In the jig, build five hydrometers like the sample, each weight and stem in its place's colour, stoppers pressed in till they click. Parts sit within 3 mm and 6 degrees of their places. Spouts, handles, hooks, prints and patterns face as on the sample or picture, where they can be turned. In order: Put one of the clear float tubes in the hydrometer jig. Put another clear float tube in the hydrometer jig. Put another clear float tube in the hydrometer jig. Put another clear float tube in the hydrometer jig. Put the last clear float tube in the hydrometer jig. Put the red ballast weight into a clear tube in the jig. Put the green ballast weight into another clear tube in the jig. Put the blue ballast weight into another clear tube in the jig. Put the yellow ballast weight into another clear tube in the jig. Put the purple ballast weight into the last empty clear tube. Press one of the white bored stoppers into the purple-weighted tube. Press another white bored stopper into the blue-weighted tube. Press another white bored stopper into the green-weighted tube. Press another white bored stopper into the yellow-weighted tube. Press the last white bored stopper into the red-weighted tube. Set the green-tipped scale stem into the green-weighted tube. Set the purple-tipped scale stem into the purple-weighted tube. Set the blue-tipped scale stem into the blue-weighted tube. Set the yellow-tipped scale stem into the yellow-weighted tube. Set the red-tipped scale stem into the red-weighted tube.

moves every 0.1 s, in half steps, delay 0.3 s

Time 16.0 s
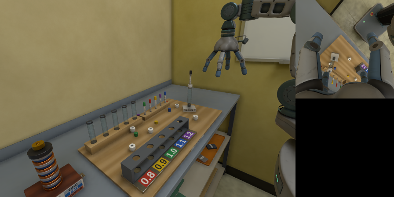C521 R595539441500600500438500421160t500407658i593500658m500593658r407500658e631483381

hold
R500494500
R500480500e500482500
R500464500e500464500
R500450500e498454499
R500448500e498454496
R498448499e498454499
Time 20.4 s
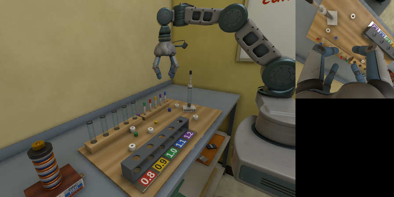C521 R518541440500600500422500437053t500467657i539500658m500539658r461500658e581485412

R439520476499526502500t500508497i488500496m500488496r512500496
R439520476499526502500t500502500i496500499m500496499r504500499
R439518476502526501500t500505498i492500497m500492497r508500497
R440518474502526501500t500496502i504500502m500504502r496500502
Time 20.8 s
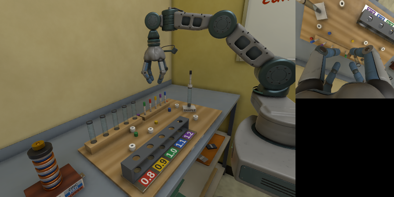C521 R505546434501600500412501453042t500470657i532500657m500531657r469500657e570490411

R440520474500524500500
R439520476500524500500
R445518477502522501500
R451516479502520501500
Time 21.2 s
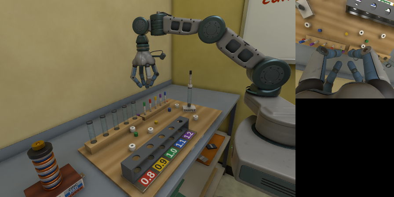C521 R490551428500600500404500473037t500471657i528500656m500528657r472500657e559494410

R461512483502516501500m500501500e465520498
R469510489500512500500
R485506494500508500500
hold
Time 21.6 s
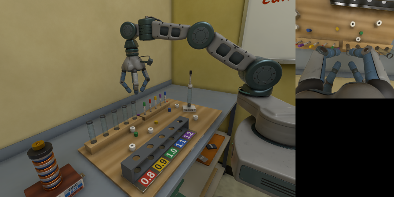C521 R479554424500600500401500488041t500470658i530500657m500530657r470500657e549499408

R500498500
hold
hold
hold
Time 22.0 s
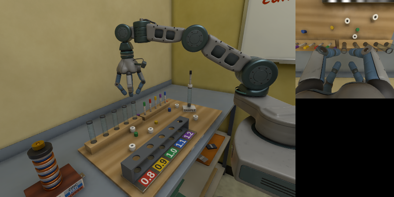C521 R477555423500600500400500491042t500470658i530500657m500530657r470500657e546500408

hold
R499516497
R499534494
R499548494
R498556496
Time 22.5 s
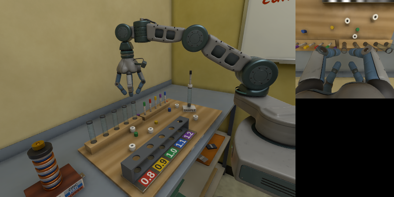C521 R477555423500600500400500491042t500470658i530500657m500530657r470500657e546501408

R499560497499500502500
R501560498
R501552498
R500544500t500501500
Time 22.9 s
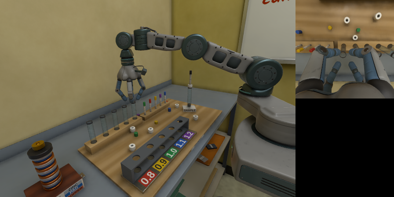C521 R476568422500600500400500491042t500470658i530500657m500530657r470500657e547511408

R500532500t500504498i494500498m500494498r506500498
R500520500t500502500i498500500m500497500r502500500
R500510500t500504499i493500498m500493498r507500498
Rt500508497i488500495m500488495r512500495e500524507
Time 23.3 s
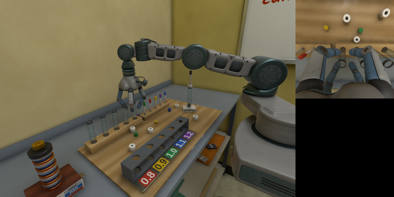C521 R477576422500600500400500491041t500470658i530500657m500530657r470500657e547519408

Rt500499501i501500501m500501501r498500501
Rt500497501m500505502r495500502
Ri502500503m500502503
Rr497500501
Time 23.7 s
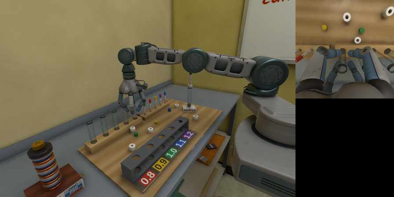C521 R477578422500600500400500491025t500476656i521500654m500521654r479500655e547521408

Ri496500500
Ri495500500m500496500
Rm500496500
Ri496500500m500496500
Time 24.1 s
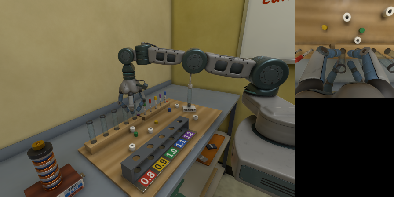C521 R477578422500600500400500491032t500472657i524500657m500524657r473500657e547520408

Ri495500500m500496500
Rm500496500
Ri495500500m500496500
Ri495500500m500495500
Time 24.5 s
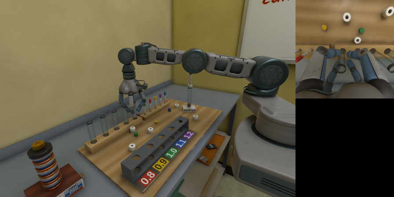C521 R477578422500600500400500491028t500472657i518500657m500519657r473500657e547520408

Ri495500500m500495500
Ri495500500m500495500
Ri495500500m500495500
Ri497500500m500495500
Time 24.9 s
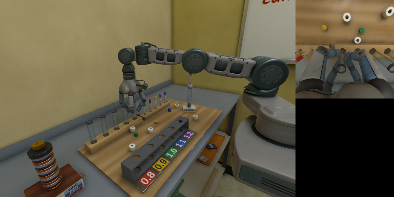C521 R477578422500600500400500491023t500472657i513500657m500515657r473500657e547520408

Ri500500499m500494499
Rt500501499i495500497m500495497r503500499
Rt500506498i488500494m500489494r510500497
Ri487500494m500489493r510500496
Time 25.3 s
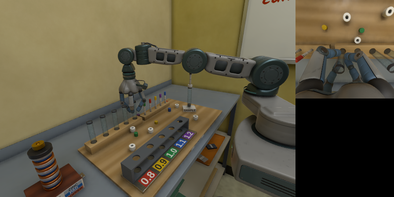C521 R477578422500600500400500491020t500472657i511500659m500512659r472500657e547520408

R502496501i489500495m500490495r508500497
R500482500t500505498i487500493m500489493r509500496
R500466500t500507497i486500492m500487492r510500495
R500442500i485500492r511500495
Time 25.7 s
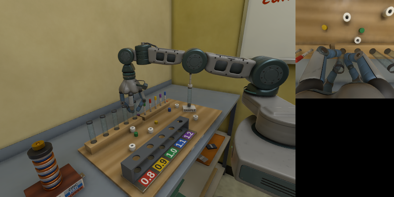C521 R477578422500600500400500491017t500474657i510500658m500510658r475500657e547520408

R505426496m500486492
R531436472
R557458447i485500491r511500495
R575470435t500507497i484500491m500485492r512500495
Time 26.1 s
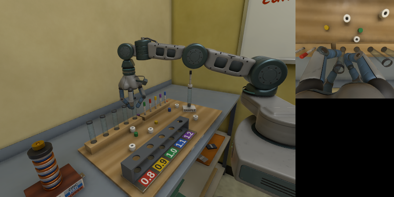C521 R477569422500600500400500491017t500474656i510500658m500510657r475500656e548509408

R578474432t500508496i482500489m500484490r514500494
R579480430501498498500t500510496i481500488m500482489r515500493
R580482428
R580488428
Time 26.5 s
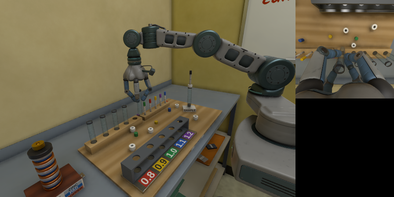C521 R489560411499600500400499491016t500474656i510500658m500510657r475500656e562503400

R578492432e574472448
R565498440e555476465
R554504452e532484488
R547508459e515490503
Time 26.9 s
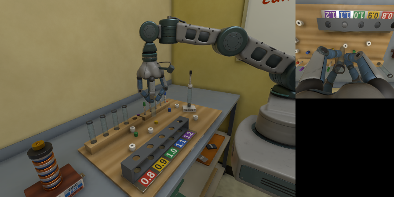C521 R507556394499600501400499490016t500475656i510500657m500510657r475500656e578502388

R540514466e502500508
R530520474e490510510
R518518488e492508509
Re496502507
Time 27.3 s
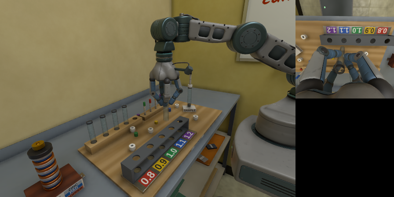C521 R516557386499600502400499490016t500475656i510500657m500510657r475500656e583502386

hold
hold
hold
hold
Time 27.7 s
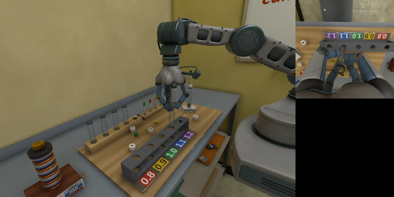C521 R520559383500600501400500490016t500475656i509500657m500510657r475500656e582504387

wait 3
R499500497
R501502491502500504500
R501504488506500506500
R498504492506500506500
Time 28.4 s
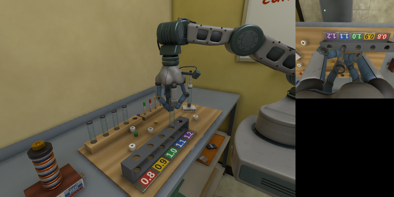C521 R520559383500600500400500490016t500475656i509500657m500510657r475500656e581503387

R498504496503500502500
hold
hold
R502488501
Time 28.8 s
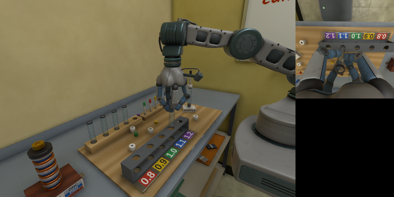C521 R519560382496600504401496490016t500475656i509500657m500510657r475500656e580507386

R502476501
R500462500497500498500
R500452500494500494500
R499458502494500494500
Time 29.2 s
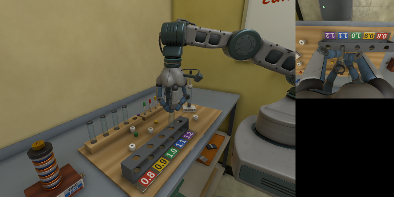C521 R519559382496600504401497490016t500475656i509500657m500510657r475500656e580504387

R499472502
R498486499498500499500
hold
hold
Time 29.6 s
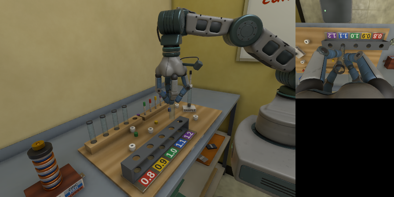C521 R519550382500600501400500490016t500475656i509500657m500510657r475500656e580494390

hold
hold
R502498501
R499494504
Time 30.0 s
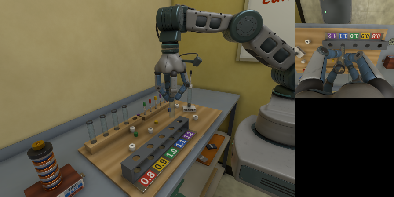C521 R519549381500600500400500490016t500475656i509500657m500510657r475500656e580493390

R497488508
R494484513
R492480516500502500500
R490474518
R488470521500502500500e504470512
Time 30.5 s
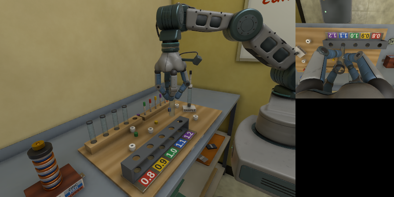C521 R519547383500600500400500490016t500475656i509500657m500510657r475500656e580491392

R486466524e507466512
R484462523500502500500e505464511
R483464522e504464508
R485468519502502501500e506472502
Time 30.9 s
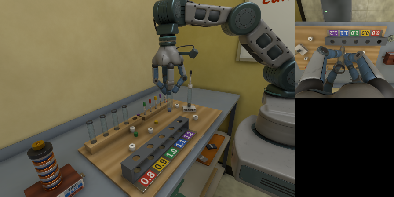C521 R517542387500600500400500492016t500475656i509500657m500510657r475500656e581484395

R488476514502504501500e507482497
R492482509e511486491
R494488506e511494488
R497490501e510498485
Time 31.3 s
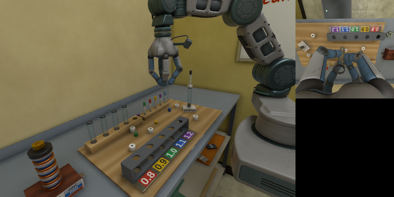C521 R513535391500600500400500493016t500475656i509500657m500510657r475500656e582478396

R497492501e506492487
Re504480493
R496494502
Re499472504
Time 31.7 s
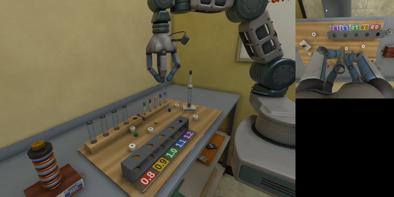C521 R513533392500600500400500494016t500475656i509500657m500510657r475500656e584475393

R500498500500502500500
R495504497
R498504496
R500504493
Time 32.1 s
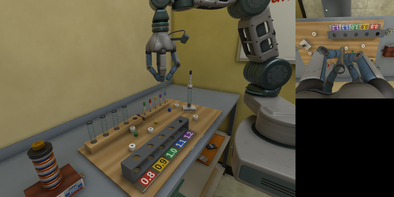C521 R512532393500600500400500494016t500475656i509500657m500510657r475500656e584471394

R498510492
R501514491
R504518491500498500500
R505522486
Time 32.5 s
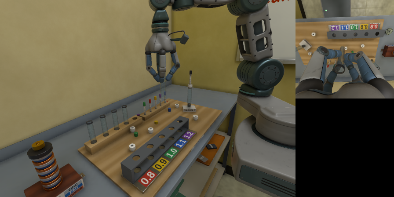C521 R512533392500600500400500495016t500475656i509500657m500510657r475500656e584471393

R507524483500498500500
R510526482500498500500
R511526483500496500500e507482500
R513524485
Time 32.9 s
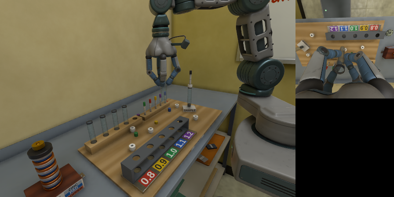C521 R513538388500600500400500494016t500475656i509500657m500510657r475500656e585471393

R511524483500498500500
R516520487e513502405
R515518488500498500500e515522486
R519530479e514498422
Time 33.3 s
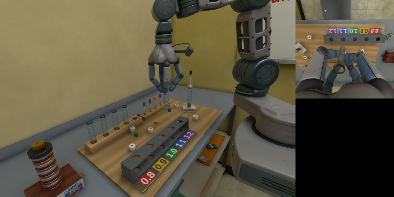C521 R515544385500600500400500492016t500475656i509500657m500510657r475500656e586468392

R510526485e510484410
R508508491e498452402
R507510497e494450423
R500508500496498499500e491452431
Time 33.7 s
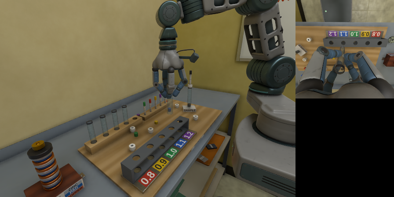C521 R517547383500600501400500491016t500475656i509500657m500510657r475500656e589472386

Re489450434
Re488448436
Re488448436
Re486448435
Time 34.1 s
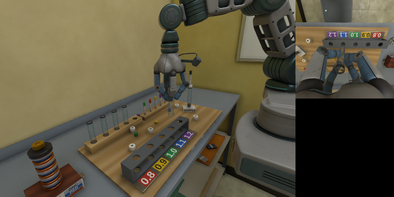C521 R519548382500600502400500491016t500475656i509500657m500510657r475500656e590472384

R500500500e486448435
Re486448435
Re486448435
R500496500
hold
R501500503
